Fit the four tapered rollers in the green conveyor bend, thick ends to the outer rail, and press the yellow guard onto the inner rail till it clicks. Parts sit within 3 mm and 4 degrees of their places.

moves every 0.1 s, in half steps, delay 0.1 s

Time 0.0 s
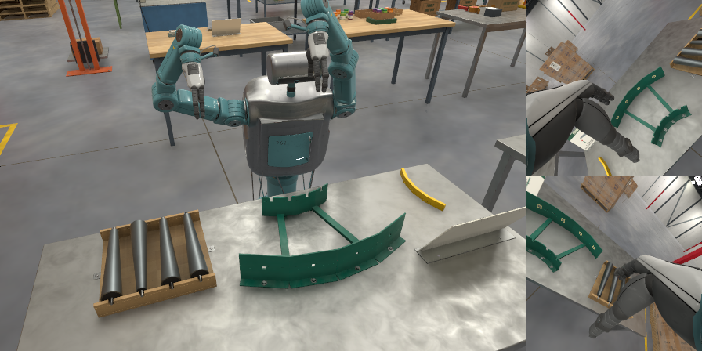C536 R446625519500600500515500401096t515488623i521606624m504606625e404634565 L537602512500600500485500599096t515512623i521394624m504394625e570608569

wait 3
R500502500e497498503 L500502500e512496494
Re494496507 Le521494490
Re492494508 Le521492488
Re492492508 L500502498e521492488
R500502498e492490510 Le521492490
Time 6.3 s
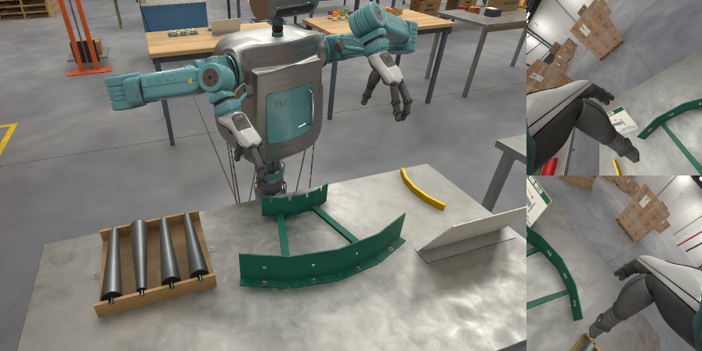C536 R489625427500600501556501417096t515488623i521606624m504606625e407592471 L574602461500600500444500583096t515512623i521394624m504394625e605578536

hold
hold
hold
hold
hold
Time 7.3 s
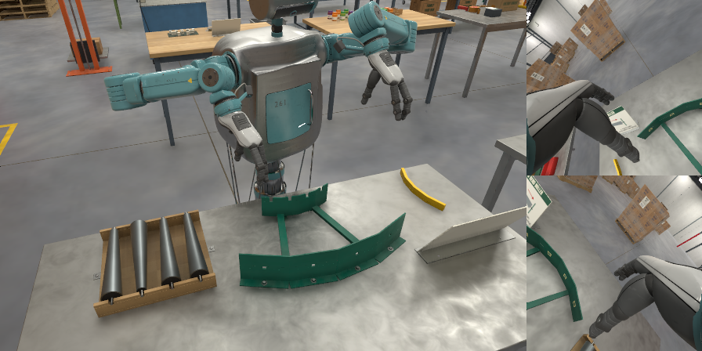C536 R488626428500600501557501418096t515489623i521604625m504605625e407593472 L575603462500600500445500584096t515511623i521396625m504395625e606578537

R480546487507476506500t500511501i500488501m500488500 L540540513500528500500t500489501i500512501m500512500
R474566478510466508500t500512500i500488500m500488500 L558558515500540500500t500487500i500512500m500512500
R465586472511456513500t500512500i500489500m500488500 L576576517500552500500t500488500i500511500m500512500
R462596469511450515500t500508500i500495500m500492500 L584586519502560500500t500488500i500511500m500512500
R459600472511448517500t500514500i500492500m500495500 L587590524502562502500t500487500i500511500m500512500
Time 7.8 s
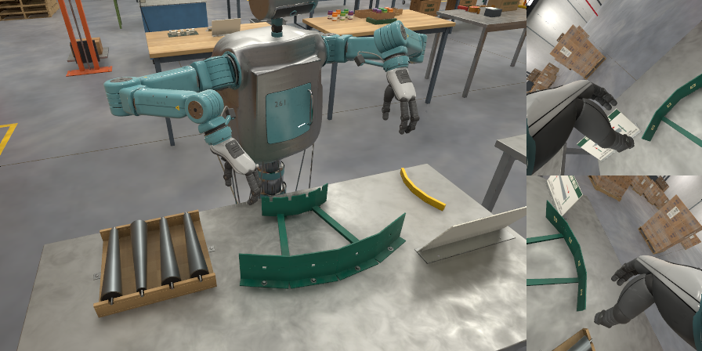C536 R480644423489599508580513442064t515507624i521586626m504586625e406596472 L591619466500600500482500598062t515492624i521415626m504415625e622593550

R455600482508448518500t500502500i500499500 L588588526500562502500t500489500i500512500m500512500
R451600499506448518500t500507500i500495500m500497500 L587588534500562500500t500490500i500512500m500512500
R447596515506448518500t502524495i500483498m500489498 L581586543500560500500t500491500i500511500m500511500
R444592530504450519500t500502500i500498500m500499500 L574584556500560500500t500492500i500506500m500505500e519540560
R441588542502452519500t500494500i500503500m500500501 L567582566498560500500t500497500i500504500m500504500e514538555
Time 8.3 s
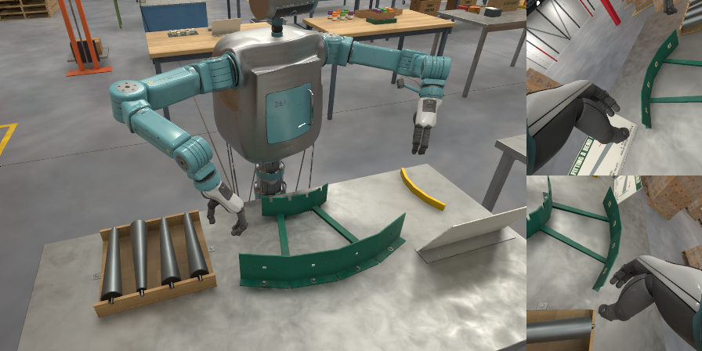C536 R466670424470595505594531485035t516526623i521573625m504578624e408600470 L612642476499600500536500593031t515477625i521431626m504431625e630609567

R439582552500454518500m500504501 L560580577500556498500t500497500
R438578556498454516500m500501500 L555578584500554498500t500494499i500505499m500504499
R443572553498458516500 L552574590500554500500t500498500i500500499m500501500
R451564544499464514500 L549574593500552500500i500499500m500499500
R466550531498474510500 L549572593500552498500
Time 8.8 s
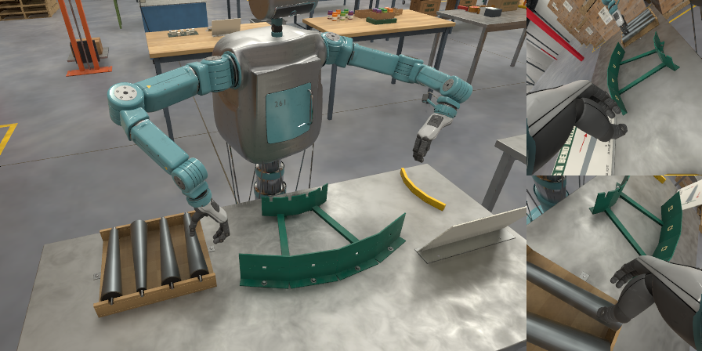C536 R451690436457590490587544520055t515512624i521582625m504582625e404603474 L627663498499600500576501565024t515473624i521434625m504434625e632618580

R479536520499484506500 L549570591500552498500m500499500
R490520510499492504500 L544560580500546500500
R497508503 L538550566500540500500
R500502500 L527532545500528500500
L517518526502518498500
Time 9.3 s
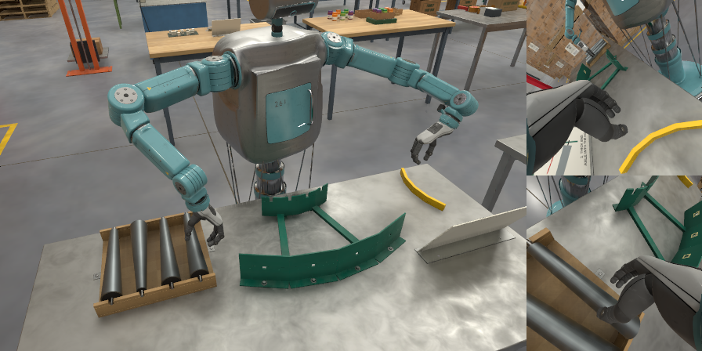C536 R448695439455588486584547527055t515512624i521582625m504582625e404604475 L638677518499600499594501533026t515473624i521433625m504433625e631622585

L508506510
hold
L500500500500500500500
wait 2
R498506500
R495514497
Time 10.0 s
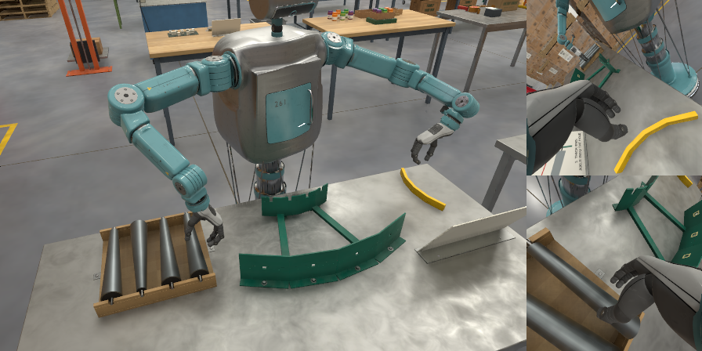C536 R448695439455588486584547527055t515512624i521582625m504582625e404604474 L639678519500600500596500529026t515473624i521433625m504433625e631622584

R489524495
R487532495
R485536495
R485532495t500504500i500497500m500497500
R487524495t500510500i500492500m500492500
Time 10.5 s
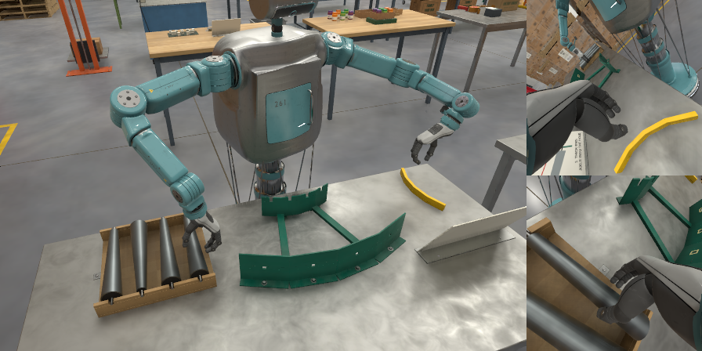C536 R445703438455588486584547527055t515512624i521582625m504582625e406605472 L639678519500600500596500529026t515473624i521433625m504433625e631622584

R492516498t500513500i500488500m500488500
R496508499t500511500i500488500m500488500
Rt500499500i500495500m500495500
R500500500t501510498i500496499m500499499
Rt502523494i499489496m500496497
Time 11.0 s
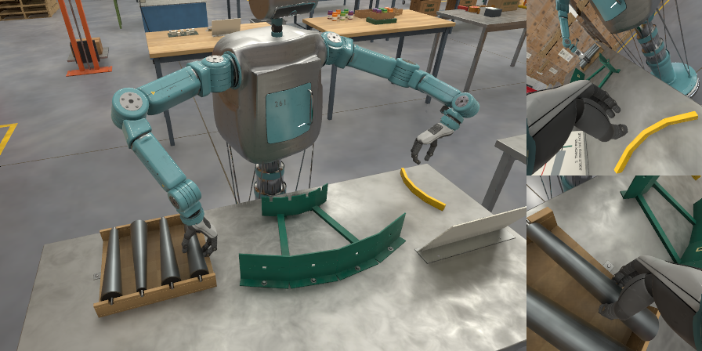C536 R443705437455588486584547527040t515518625i521572626m504573626e406606472 L639678519500600500596500529026t515473624i521433625m504433625e631622584

Rt503532491i499484495m500493497
Rt502529491m500492497
Rt502530491i500481495m500489497
hold
Rt503529492
R502498500
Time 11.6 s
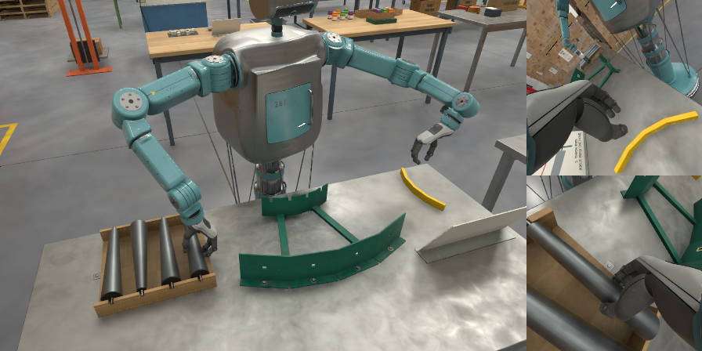C536 R443705437455588486584547527037t515521624i521572625m504574625e406606472 L639678519500600500596500529026t515473624i521433625m504433625e631622584

hold
hold
R502488500
R502474500
R504450501 L500500500
R509428504500500498500
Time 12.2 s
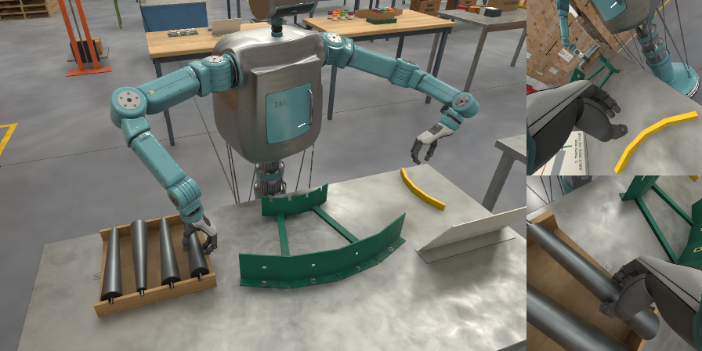C536 R444700437455588486584547527037t516521624i522572625m504574625e404605474 L639678519500600500596500529026t515473624i521433625m504433625e631622584

R521412507500498498500
R537410510501496496500
R562422518503494495500
R583440525504494493500
R602462529505492489500
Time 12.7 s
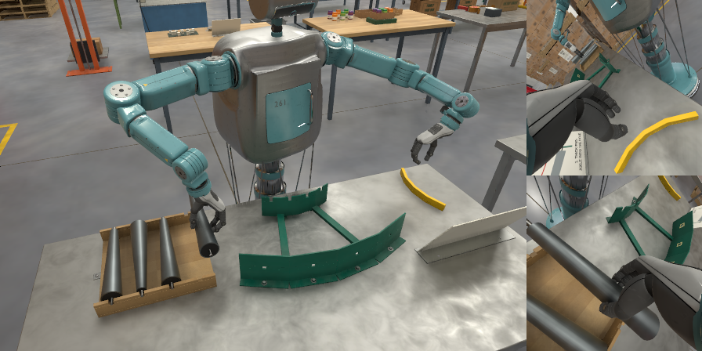C536 R456680441460590485585543531037t516521624i522572625m504574625e402602476 L639678519500600500596500529026t515473624i521433625m504433625e631622584

R611480533505490489500
R615494536505490489500
R617498537505490487500
R617498535507490487500e572500446
R619496535507488487500e577494448
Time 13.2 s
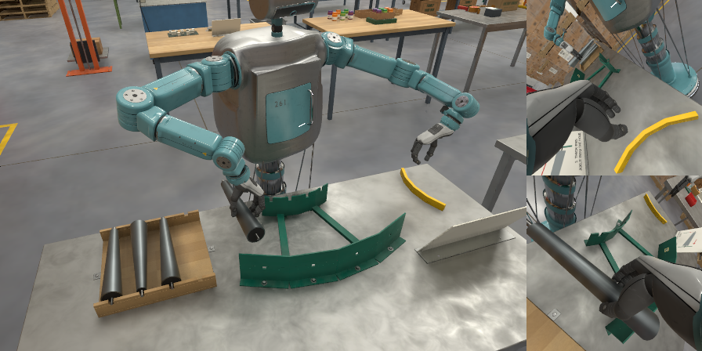C536 R487678450471595486586532540037t516521624i522572625m504574625e417602463 L639678519500600500596500529026t515473624i521433625m504433625e631622584

R619496535507488487500
R617498535507490487500
R617498535507490487500
R617496535505490487500e597508471
R619496535507490487500e597508477
